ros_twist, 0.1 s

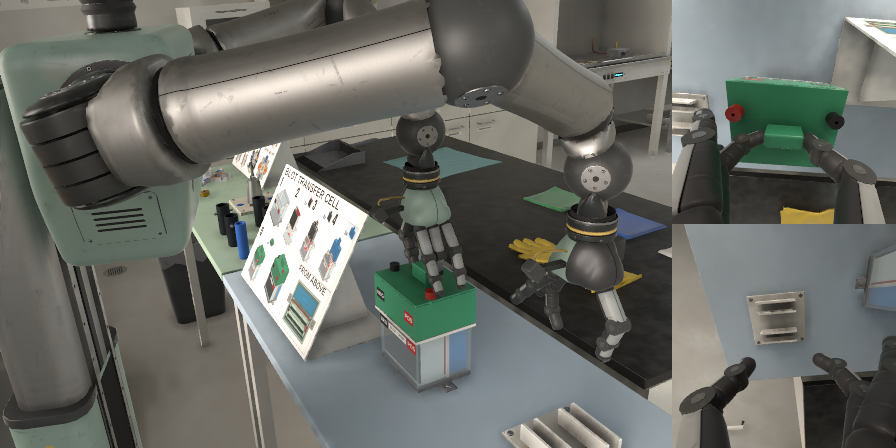R 625 -173 188, 0 1 -100, -27 96 1, 65, tips 0 -42 145, 23 102 129, 0 41 146, -23 103 129. L 472 62 199, 0 -1 -100, -28 96 -1, 38, tips 0 28 144, 23 -84 143, 0 -27 146, -23 -78 145. Base. Camera 232 -805 643, 10 92 -37, 99 -14 -7

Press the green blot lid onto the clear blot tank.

right_twist: {linear: {x: 0.000, y: 0.000, z: 0.000}, angular: {x: 0.00, y: 0.00, z: 0.00}}
right_gripper: {position: 0.066}
right_thumb: {thumb_x: 0.000, thumb_y: 0.000, thumb_z: 0.000}
right_index: {index_x: 0.000, index_y: 0.000, index_z: 0.000}
right_middle: {middle_x: 0.000, middle_y: 0.000, middle_z: 0.000}
right_ring: {ring_x: 0.000, ring_y: 0.000, ring_z: 0.000}
left_twist: {linear: {x: 0.000, y: 0.000, z: 0.000}, angular: {x: 0.00, y: 0.00, z: 0.00}}
left_gripper: {position: 0.025}
left_thumb: {thumb_x: 0.000, thumb_y: 0.071, thumb_z: 0.010}
left_index: {index_x: 0.000, index_y: 0.016, index_z: 0.008}
left_middle: {middle_x: 0.000, middle_y: -0.101, middle_z: 0.030}
left_ring: {ring_x: 0.000, ring_y: 0.000, ring_z: 0.000}
cmd_vel: {linear: {x: 0.000, y: 0.000}, angular: {z: 0.00}}
